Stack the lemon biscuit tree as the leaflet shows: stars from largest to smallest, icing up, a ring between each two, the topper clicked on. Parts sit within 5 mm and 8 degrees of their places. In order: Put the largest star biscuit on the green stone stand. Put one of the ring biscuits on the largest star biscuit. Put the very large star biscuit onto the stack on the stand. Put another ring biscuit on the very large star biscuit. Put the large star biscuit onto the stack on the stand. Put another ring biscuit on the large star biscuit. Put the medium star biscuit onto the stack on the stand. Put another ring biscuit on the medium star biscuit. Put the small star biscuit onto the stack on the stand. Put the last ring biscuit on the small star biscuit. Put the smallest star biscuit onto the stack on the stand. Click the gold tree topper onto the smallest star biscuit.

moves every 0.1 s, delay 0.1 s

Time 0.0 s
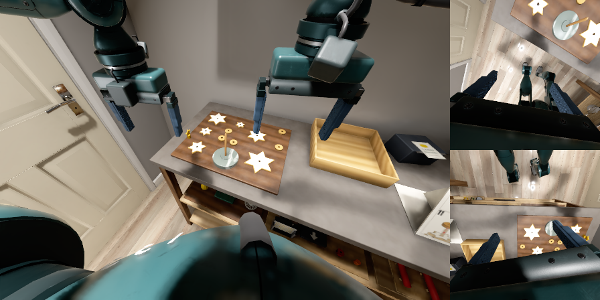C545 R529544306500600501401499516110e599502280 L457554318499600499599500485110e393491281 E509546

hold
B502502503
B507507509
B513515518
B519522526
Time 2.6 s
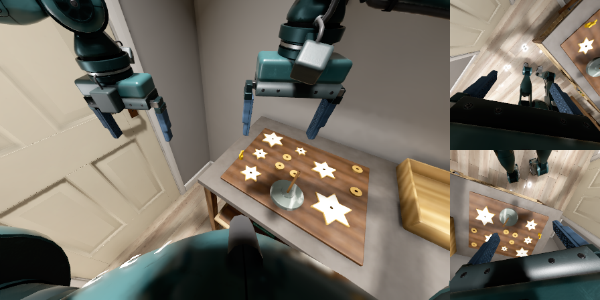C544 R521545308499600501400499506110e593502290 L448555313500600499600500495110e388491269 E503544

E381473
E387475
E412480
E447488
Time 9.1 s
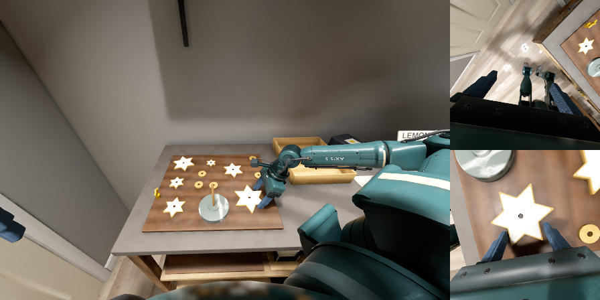C536 R531624340466594499498500600074e609544305 L409558266500600499585500553110e385494196 E468536

R500500500500500500486
hold
hold
hold
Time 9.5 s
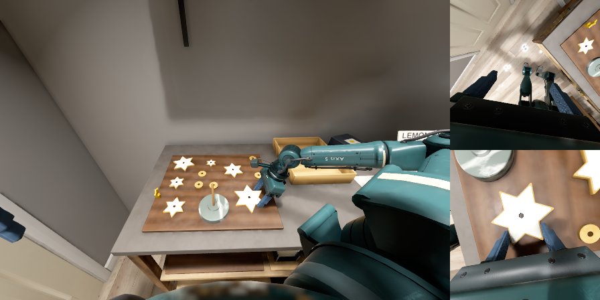C536 R531624340466594499498500600063e609544305 L409558266500600499585500553110e385494197 E468536

hold
R500500500500500500497
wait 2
R500493500
R500483500500501500500
R499467499500504500500
R497453499500507500500
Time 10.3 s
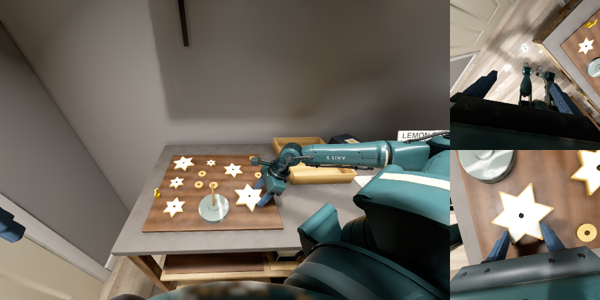C536 R531621340466594499498500600063e610544303 L409558266500600499585500553110e385494196 E468536

R493445497500510500500
R487443495500514499500
R476448490500517499500
R464457485499517500500
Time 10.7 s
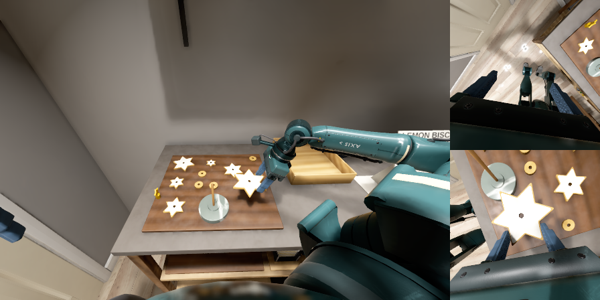C536 R528598339466594505514500599063e612544300 L409558266500600499585500553110e385494197 E468536

R454471482499516500500
R449484479500516500500
R452495480500513500500
R460501483500509500500
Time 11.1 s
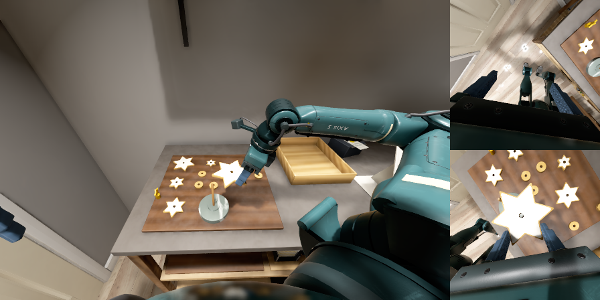C536 R509584331469594513538500592063e600536316 L409558266500600499585501553110e385494197 E468536

R474506489500506501500
R487508494
R496505497
hold
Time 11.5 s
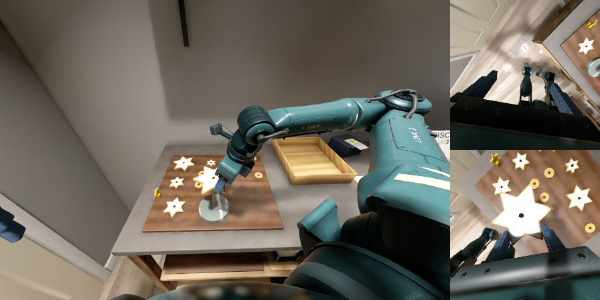C536 R497586326470594516547500588063e588531326 L409558266500600499585501553110e386494197 E468536

R500500500
hold
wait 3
R499502500
R498505499
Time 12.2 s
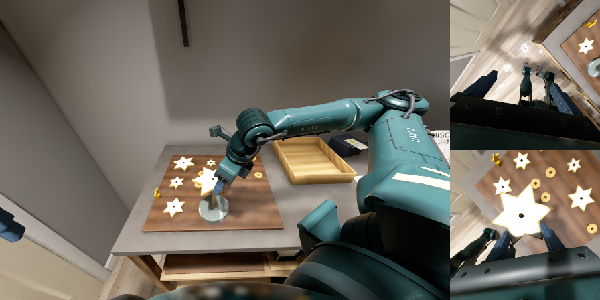C536 R497586326469594516546500589063e587531326 L409558266500600499585500553110e385494197 E468536

R499508499
R500511499
R500516499
R499522500
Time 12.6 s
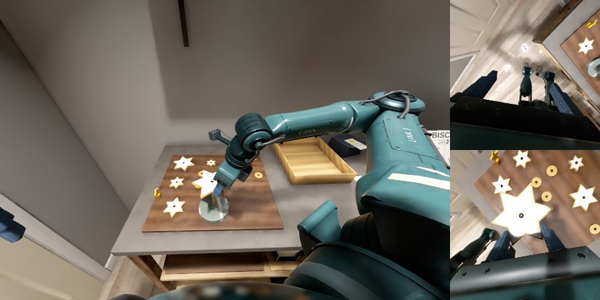C536 R496590326470594516546500589063e587532327 L409558266500600499585500553110e385494197 E468536

R500531500
R500538500
R500539500e493512504
R500537500500501500500e492511505
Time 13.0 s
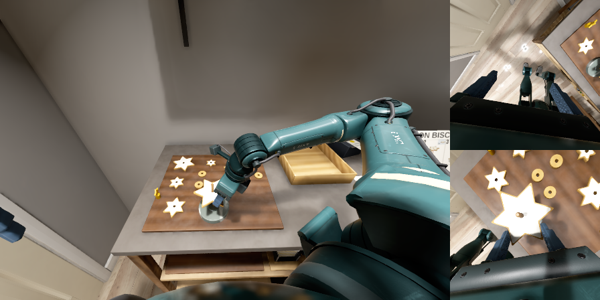C536 R496603326470594516546500589063e585537328 L409558266500600499585500553110e385494197 E468536

R500530501e494510505
R500522500e495507503
R500514500
R500507500
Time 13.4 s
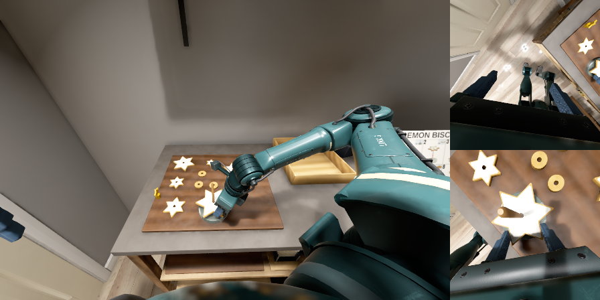C536 R496616326470594516547500588063e582541330 L409558266500600499585500553110e385494196 E468536

R500503500
hold
hold
hold
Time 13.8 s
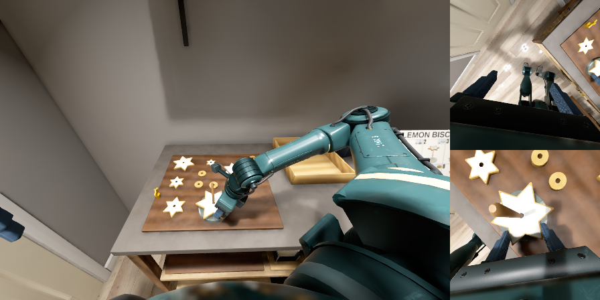C536 R496618326470594517547500588063e582542331 L409557266500600499585500553110e385494197 E468536

R500500500500500500500
hold
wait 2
R500500500500500500513
hold
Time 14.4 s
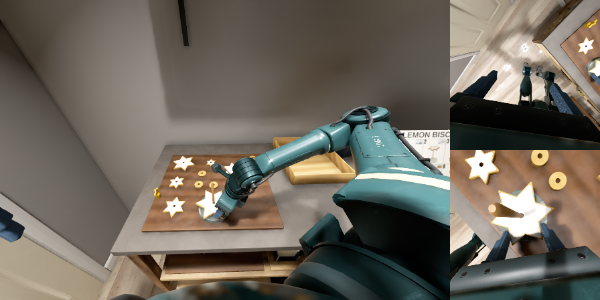C536 R496618326470594517547500588063e582542330 L409557266500600499585500553110e386494197 E468536

hold
hold
hold
hold
R500492500
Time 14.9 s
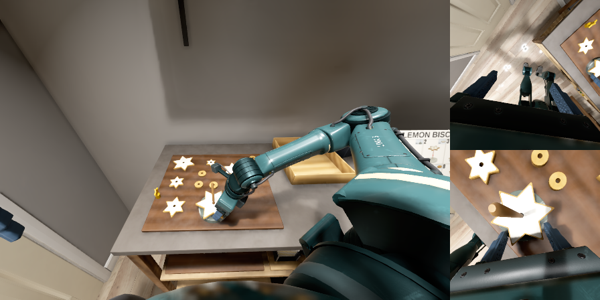C536 R496618326470594517547500588076e582542330 L409557266500600499585500553110e386494196 E468536

R500482500
R500465501500499500500
R498450503500497501468
R494441506501496502500
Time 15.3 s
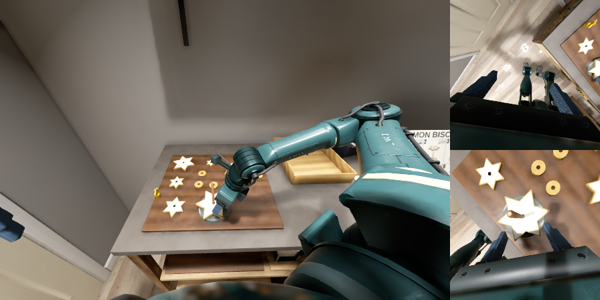C536 R496606326469594516546500589076e584539329 L409557266500600499585500553110e386494196 E468536

R490440512501495503500e503477495
R482447523501495503500e492480502
R473458534501494503500e484484508
R466483543501494504500
